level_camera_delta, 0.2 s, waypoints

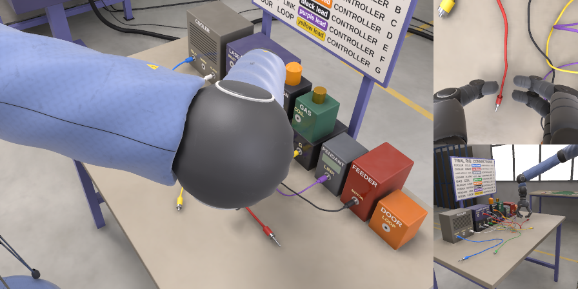R 82 820 645, 6 100 -7, 74 0 68, 25, tips 0 -24 158, 15 23 160, -15 23 160. Base. Camera 874, 0 70 71, 100 0 0

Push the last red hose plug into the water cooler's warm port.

R518493465500516500501t500500500i500500500m500500500 B500500500
